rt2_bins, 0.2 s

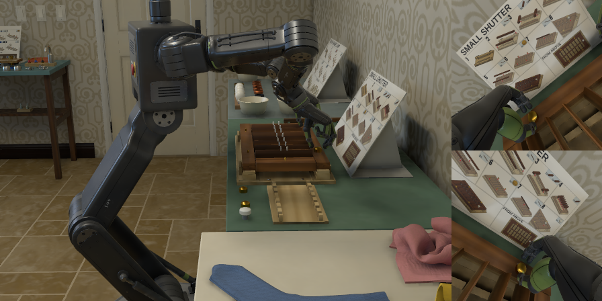R 482 -138 77, 1 -1 -100, 95 -32 2, 27, tips 15 26 124, 24 68 126, 6 67 125, -10 41 64, -22 40 58. L 546 111 77, 1 -1 -100, -95 33 -1, 26, tips 15 -26 124, 24 -67 125, 6 -67 125, -10 -40 65, -22 -40 57. Base. Camera -208 -1700 588, 23 93 -30, 97 -25 -2

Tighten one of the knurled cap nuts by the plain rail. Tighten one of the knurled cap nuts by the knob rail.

0 127 128 126 130 128 210 183 128 128 128 128 128 128 128 128 128 128 128 128 129 128 129 127 129 126 128 129 210 186 128 128 128 128 128 128 128 128 128 128 128 128 127 128 129 128 128 128
